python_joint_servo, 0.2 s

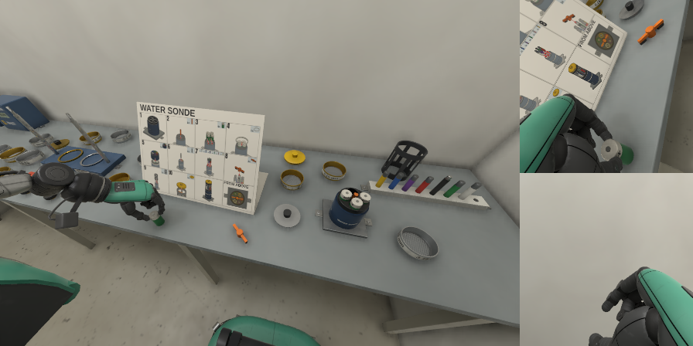R joints 148 14 -59 56 58 -98 34, 479 -96 771, 57 0 -82, 82 -1 57, 17, tips 15 24 124, 15 70 126, 6 43 74, -10 40 66, -22 39 60. L joints 53 111 -75 120 127 -33 -61, 340 395 52, 0 1 -100, -70 71 1, 10, tips 15 -28 124, 15 -64 125, 7 -43 72, -10 -40 64, -21 -39 58. Torso joints 237. Base. Head 13 38. Camera 141 20 491, 68 18 -71, 22 -97 -3
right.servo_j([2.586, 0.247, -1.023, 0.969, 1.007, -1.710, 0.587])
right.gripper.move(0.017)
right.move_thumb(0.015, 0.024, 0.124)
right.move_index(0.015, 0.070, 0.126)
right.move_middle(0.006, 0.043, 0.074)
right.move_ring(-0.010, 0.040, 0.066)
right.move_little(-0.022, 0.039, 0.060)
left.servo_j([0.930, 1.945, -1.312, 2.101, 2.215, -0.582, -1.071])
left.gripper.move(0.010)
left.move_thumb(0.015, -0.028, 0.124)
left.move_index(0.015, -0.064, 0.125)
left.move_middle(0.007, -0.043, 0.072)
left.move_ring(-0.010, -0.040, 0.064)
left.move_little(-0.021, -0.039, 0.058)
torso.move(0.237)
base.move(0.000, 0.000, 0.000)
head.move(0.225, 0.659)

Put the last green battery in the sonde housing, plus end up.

right.servo_j([2.586, 0.249, -1.022, 0.970, 1.008, -1.710, 0.587])
right.gripper.move(0.018)
right.move_index(0.015, 0.070, 0.125)
right.move_little(-0.021, 0.039, 0.060)
left.servo_j([0.916, 1.946, -1.208, 2.165, 2.150, -0.623, -0.949])
left.gripper.move(0.000)
left.move_thumb(0.016, -0.044, 0.119)
left.move_index(0.017, -0.048, 0.120)
left.move_middle(0.007, -0.043, 0.069)
left.move_ring(-0.010, -0.040, 0.061)
left.move_little(-0.020, -0.039, 0.056)
